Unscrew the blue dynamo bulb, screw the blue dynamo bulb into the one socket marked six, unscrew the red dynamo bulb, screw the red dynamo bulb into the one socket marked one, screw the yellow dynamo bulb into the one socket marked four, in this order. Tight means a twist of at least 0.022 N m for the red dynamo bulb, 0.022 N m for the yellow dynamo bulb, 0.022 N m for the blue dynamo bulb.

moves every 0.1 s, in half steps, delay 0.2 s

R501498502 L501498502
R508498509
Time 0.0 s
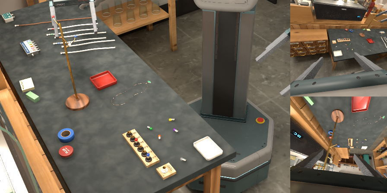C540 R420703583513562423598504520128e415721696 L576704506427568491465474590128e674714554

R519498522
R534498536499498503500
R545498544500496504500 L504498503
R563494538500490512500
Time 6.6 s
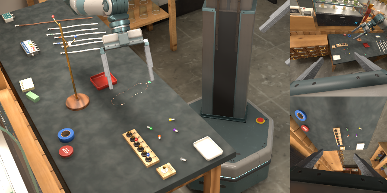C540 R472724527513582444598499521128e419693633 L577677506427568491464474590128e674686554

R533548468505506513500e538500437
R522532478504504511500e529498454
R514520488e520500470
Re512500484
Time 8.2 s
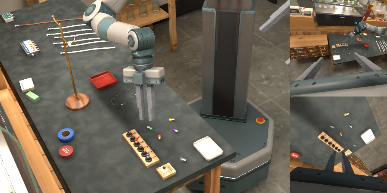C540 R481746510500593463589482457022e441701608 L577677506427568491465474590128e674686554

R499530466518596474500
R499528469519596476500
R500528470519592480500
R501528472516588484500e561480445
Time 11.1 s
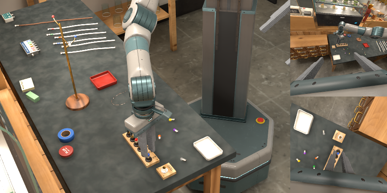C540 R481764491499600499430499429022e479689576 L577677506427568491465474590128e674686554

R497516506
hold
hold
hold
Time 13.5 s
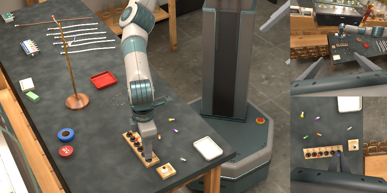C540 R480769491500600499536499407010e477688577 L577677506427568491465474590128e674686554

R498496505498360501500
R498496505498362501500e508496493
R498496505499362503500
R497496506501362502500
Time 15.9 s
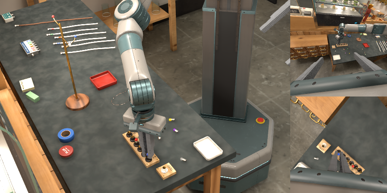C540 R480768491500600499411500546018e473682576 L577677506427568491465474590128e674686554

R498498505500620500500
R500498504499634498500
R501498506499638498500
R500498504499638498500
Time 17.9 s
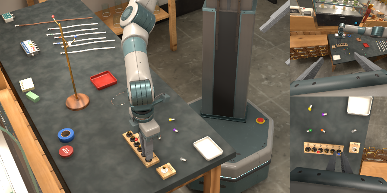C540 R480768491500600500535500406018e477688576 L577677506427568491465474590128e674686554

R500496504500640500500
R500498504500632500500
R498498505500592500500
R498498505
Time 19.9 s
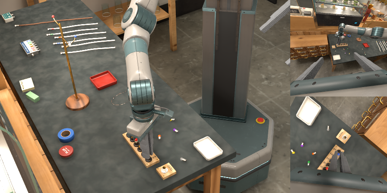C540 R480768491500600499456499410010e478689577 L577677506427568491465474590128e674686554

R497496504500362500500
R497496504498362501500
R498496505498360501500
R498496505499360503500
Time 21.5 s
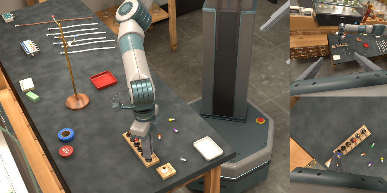C540 R481768491500600499525501597010e474684576 L577677505427568491465474590128e674686554

R495496503499362503500
R495496503501362502500e515492494
R495496503499368503500
R495496503499408503500
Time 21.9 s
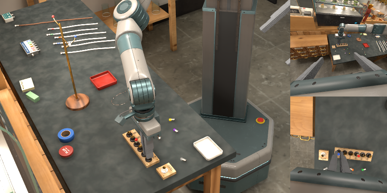C540 R481768491500600499445501584010e472683576 L577677506427568491465474590128e674686554

R495498503499452503500
hold
hold
hold
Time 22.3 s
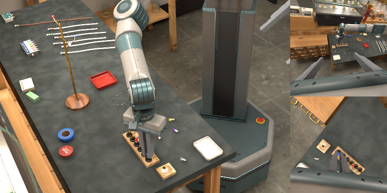C540 R481768492500600499411501546010e472682576 L577677506427568491465474590128e674686554

R497498502500504500508
R497498502500512500500
R497498502500550500500
R499496503498590501500
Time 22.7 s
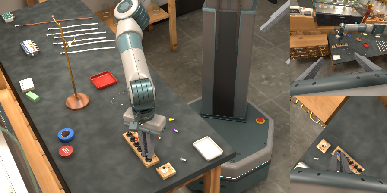C540 R480768491500600499411500546018e473682576 L577677506427568491465474590128e674686554

R500496504497620499500
R501496506499632498500
R498498505499638498500
R498498505499638498500
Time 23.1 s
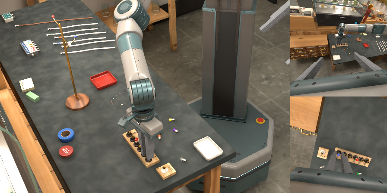C540 R480768491500600499447501585018e473682576 L577677505427568491465474590128e674686554

R498498505499638498500e520510495
R498498505499638498500
R501498506499640498500
R500498504500640500500
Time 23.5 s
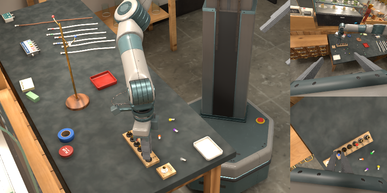C540 R480768491500600499527501596018e473684576 L577677505427568491465474590128e674686554

R500498504500638500500
R500498504499638498500
R500498504499638498500
R498496505499638498500
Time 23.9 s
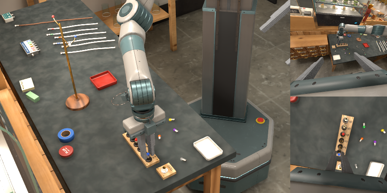C540 R480768491500600499590501544018e475685576 L577677506427568491465474590128e674686554

R498496505499638498500
R498496505500640500500
R499496503500640500500
R500498504499638498500e521508493
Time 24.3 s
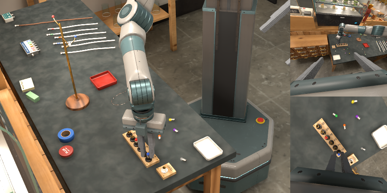C540 R480768491500600499593500464018e475686576 L577677506427568491465474590128e674686554

R500498504499638498500
R500498504499638498500
R500498504500638500500
R498496505500638500500
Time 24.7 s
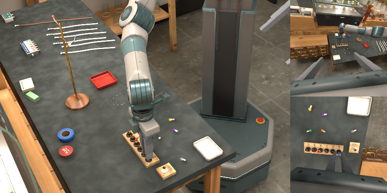C540 R480768491500600499535499406018e477688577 L577677505427568491465474590128e674686554

R500498504500640500500
R498498505500632500500
R500498504500592500500
R498498505499548498500
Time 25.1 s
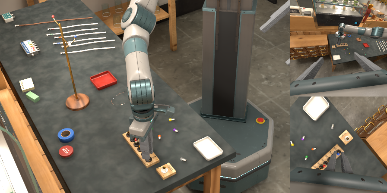C540 R480768491500600499454499411018e478689577 L577677506427568491465474590128e674686554

hold
hold
R498496505500500500500
R500496504500500500497
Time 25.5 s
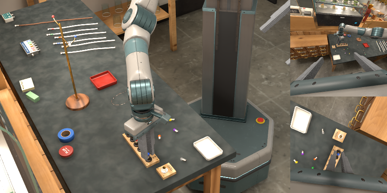C540 R480768491500600499429499429018e478690577 L577677506427568491465474590128e674686554

hold
R500496504500500500497
hold
R497498504500500500497
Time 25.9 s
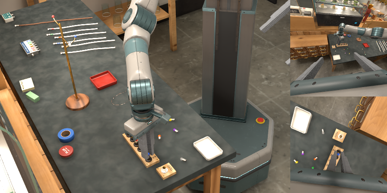C540 R480768491500600499429499430012e478690577 L577677506427568491465474590128e674686554

hold
R497498504500492500497
R497498504500452500500
R497498504498408501500
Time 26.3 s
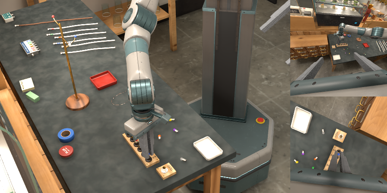C540 R480768491500600499429500429010e479690577 L577677506427568491465474590128e674686554

R497498504498378501500
R497498504498366501500
R497498504501362502500e508486493
R497498504501360502500
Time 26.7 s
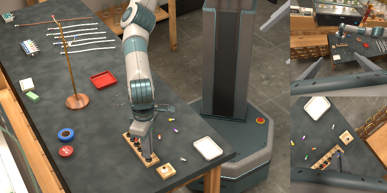C540 R480768491500600499475499403010e477689577 L577677506427568491465474590128e674686554

R497498504499360503500
R497498504498360501500
R497498504498360501500
R497498504501362502500
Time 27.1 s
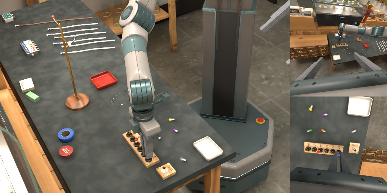C540 R480768491500600500555500417010e477687576 L577677505427568491465474590128e674686554

R497498504499362503500
R496498505499362503500
R496498505498362501500
R496498505500362500500
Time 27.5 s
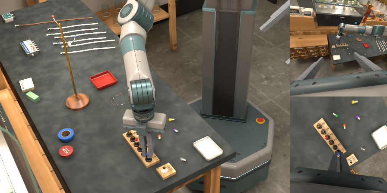C540 R480768491500600499599500485010e476686576 L577677506427568491465474590128e674686554

R496498505501362502500e512492493
R496498505499360503500
R496498505499360503500
R496498505499362503500
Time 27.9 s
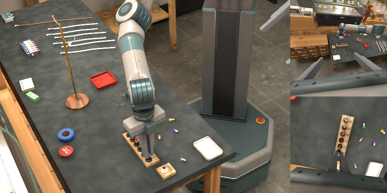C540 R481768491500600499577500563010e474684576 L577677506427568491465474590128e674686554

R496498505501362502500
R496498505501362502500
R496498505501362502500
R496498505499362503500
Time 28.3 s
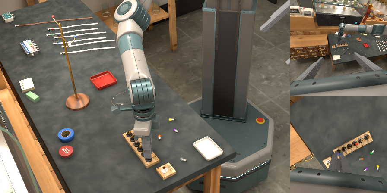C540 R481768491500600499505501600010e473684576 L577677506427568491465474590128e674686554

R495498503499362503500
R495498503499368503500
R495498503500408500500
R497498502500452500500
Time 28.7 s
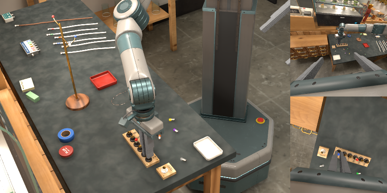C540 R480768491500600499429501571010e472682576 L577677506427568491465474590128e674686554

hold
hold
hold
R497498504498504501508
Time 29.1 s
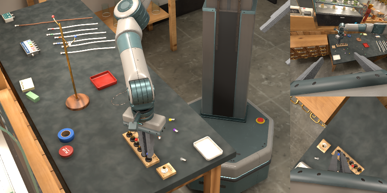C540 R480768491501600500411501545010e473681575 L577677506427568491465474590128e674686554

R496498505498512501500
R497498504498548501500e512508500
R500498504500590500500
R503496505499620498500
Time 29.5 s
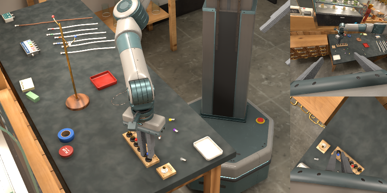C540 R480768491500600499413500549018e472681575 L577677505427568491465474590128e674686554

R500496504499634498500
R498498505499638498500
R498498505500638500500
R498498505500638500500
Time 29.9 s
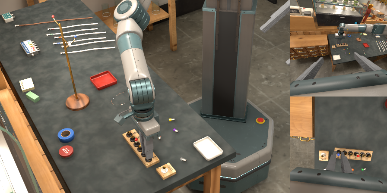C540 R480767491500600499465501594018e473683576 L577677506427568491465474590128e674686554

R500498504499638498500
R500498504499640498500
R500498504499640498500e520508495
R499496503499638498500
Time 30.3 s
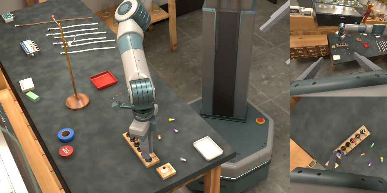C540 R480768491500600499546501589018e473683576 L577677505427568491465474590128e674686554

R500498504500638500500
R500498504500638500500
R500498504500638500500
R498496505499638498500
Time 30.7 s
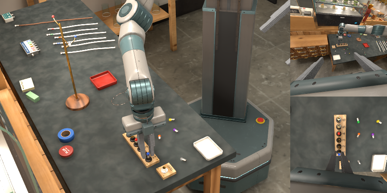C540 R480768491500600500597500525018e475685576 L577677506427568491465474590128e674686554

R498496505499638498500
R498496505499640498500
R498498505500640500500
R500498504500638500500e523506496
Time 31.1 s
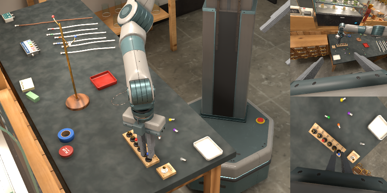C540 R480768491500600499583499445018e475686576 L577677506427568491465474590128e674686554

R500498504500638500500
R500498504500638500500
R500498504500632500500
R500496504500592500500
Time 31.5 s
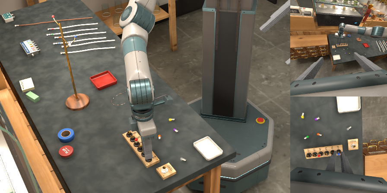C540 R480768491500600499515499401018e477688577 L577677505427568491465474590128e674686554

R498498505500548500500
hold
hold
hold
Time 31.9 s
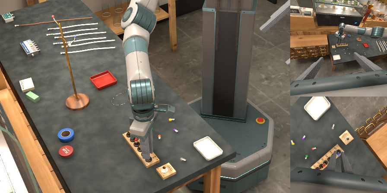C540 R480768491500600499465499406018e478689577 L577677506427568491465474590128e674686554

R500496504500500500497
hold
R500496504500500500497
hold
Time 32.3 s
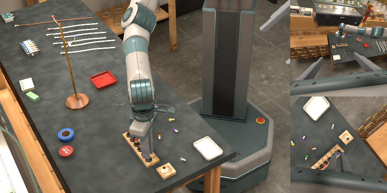C540 R480768491500600500464500407015e478689577 L577677506427568491465474590128e674686554

R497496504497500499497
hold
R497498504500492500500
R497496504500454500500
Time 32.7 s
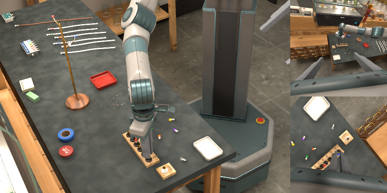C540 R480768491500600499464499407010e478689577 L577677506427568491465474590128e674686554

R497496504501408502497
R497496504498378501500
R497496504498366501500
R497496504498362501500
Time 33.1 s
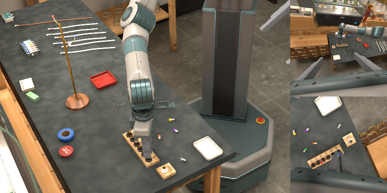C540 R480768491500600500497500400010e477688577 L577677505427568491465474590128e674686554

R497496504501360502500
R497496504499360503500
R497496504499362503500e508492493
R496496505498362501500
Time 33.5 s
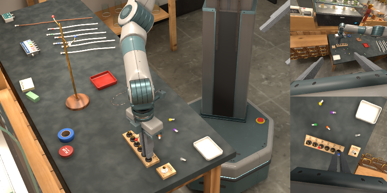C540 R480768491500600500571499430010e476687576 L577677506427568491465474590128e674686554

R496496505501362502500
R496496505501362502500
R496496505499362503500
R496496505498362501500
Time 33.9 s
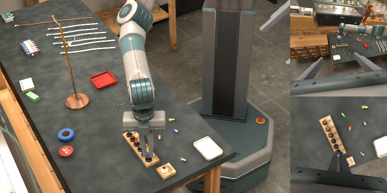C540 R480767491500600500600500506010e475686576 L577677506427568491465474590128e674686554

R496496505498362501500
R496496505499360503500
R496496505499360503500
R496496505499362503500
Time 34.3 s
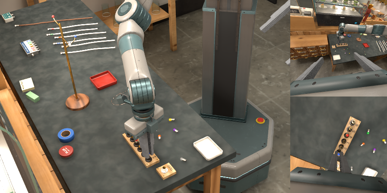C540 R481767491500600499563501578010e474684576 L577677506427568491465474590128e674686554

R496496505499362503500e511496491
R495496503499362503500
R495496503499362503500
R495496503499362503500
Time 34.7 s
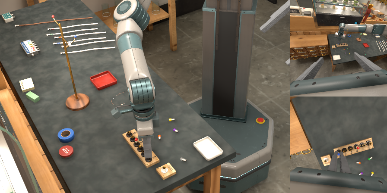C540 R481767491500600499484501599010e472683576 L577677506427568491465474590128e674686554

R496496505499368503500
R496494505499408503500
R497492502501452502500
R497492502
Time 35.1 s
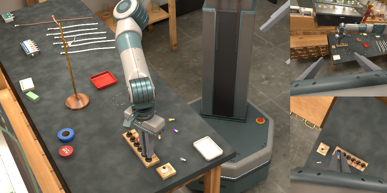C540 R480767491500600499417501556010e472682576 L577677506427568491465474590128e674686554

hold
hold
hold
hold
